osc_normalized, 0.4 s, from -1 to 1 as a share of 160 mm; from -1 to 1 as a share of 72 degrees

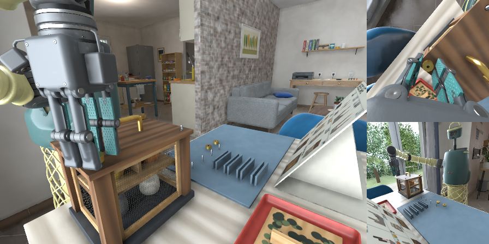R 733 -411 219, 1 -1 -100, -28 96 -1, 33. Base. Camera 970 -546 328, -49 82 -29, 86 50 -3

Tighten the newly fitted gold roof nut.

[-0.004, 0.002, 0.004, 0.001, 0.001, -0.136, 0.79, 0.000, 0.000, 0.000]
